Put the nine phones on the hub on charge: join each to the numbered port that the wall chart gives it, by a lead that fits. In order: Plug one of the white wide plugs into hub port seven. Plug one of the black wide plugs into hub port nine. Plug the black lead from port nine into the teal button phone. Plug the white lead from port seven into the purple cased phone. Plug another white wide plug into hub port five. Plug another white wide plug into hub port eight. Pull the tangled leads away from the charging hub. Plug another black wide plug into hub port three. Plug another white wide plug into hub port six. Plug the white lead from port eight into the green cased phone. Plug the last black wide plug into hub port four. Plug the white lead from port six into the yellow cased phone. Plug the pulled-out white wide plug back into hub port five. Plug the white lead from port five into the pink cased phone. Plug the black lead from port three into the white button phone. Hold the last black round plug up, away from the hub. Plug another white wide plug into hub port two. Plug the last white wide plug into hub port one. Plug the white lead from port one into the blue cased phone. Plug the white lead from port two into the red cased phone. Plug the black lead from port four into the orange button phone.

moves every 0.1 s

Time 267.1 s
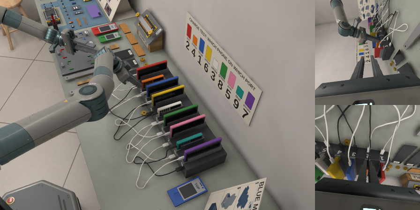C549 R478755508551583522460500592007e445678410 L423729545591500459500600500025e292681560

R498499497
R498500497501500499500
hold
R497497498
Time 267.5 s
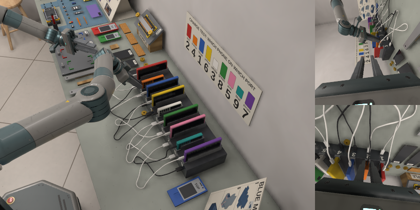C549 R478755507552583522461500592018e446678409 L423729545591500459500600500025e292681560

R494490496
R489482494
R483471491
R478465487500500500522
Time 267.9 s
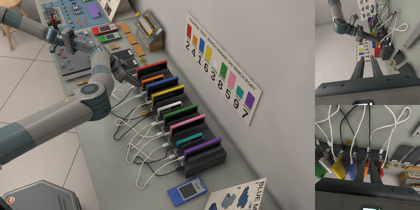C549 R474749506552583523460500592018e447675408 L423729545591500459500600500025e292681560

R477465473500498501500
R479469459500497501500
R484475444499495501500
R487481436499494501500 L500498498500500500500
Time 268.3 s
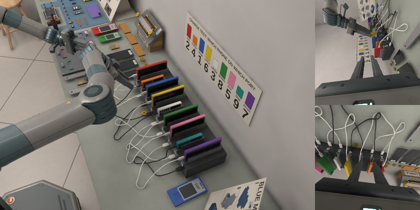C549 R468740493551583525457500590040e454666398 L423729545591500458500600500025e292681560

R489485431499494502500e527488441
R489488430499493502500
R490489430499493502500
R491489430499493501500
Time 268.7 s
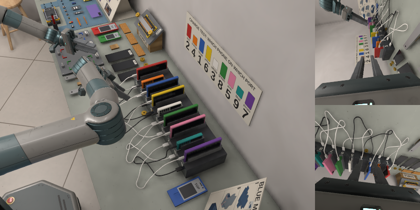C549 R465736471547583529450499586040e462662377 L423729545591500458500600500025e292681560

R491490430499494501500
R491490430498494501500
R491491433498494502500
R492492438498494502500
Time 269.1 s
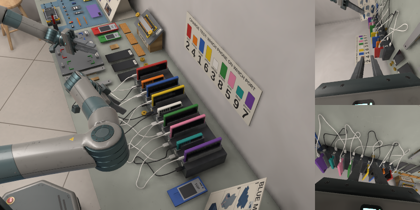C549 R462732448545584531444500583040e466658355 L423729545591500458500600500025e292681560

R493493445499495502500
R494494452499495501500
R495495460499496501500
R495496468499497501500
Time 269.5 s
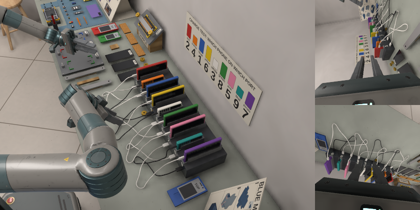C549 R460730433542585533439499579040e466657337 L423729545591500459500600500025e292681560

R497497479
hold
hold
hold
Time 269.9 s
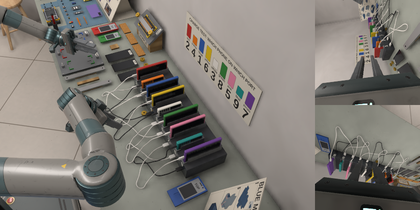C549 R459730430541585533438499579040e466657331 L423729545591500459500600500025e292681560

hold
hold
hold
hold
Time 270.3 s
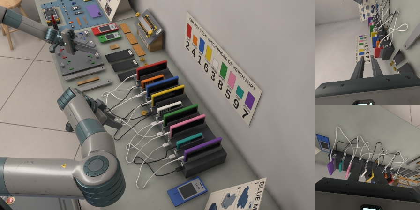C549 R459730430541585533438499579040e466656331 L423729545591500458500600500025e292681560

hold
hold
hold
hold
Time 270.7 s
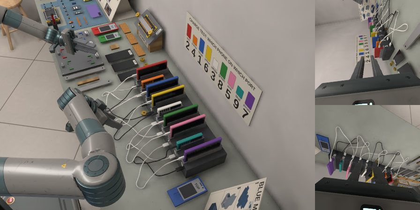C549 R459730430541585533438499579040e466656331 L423729545591500459500600500025e292681560

done
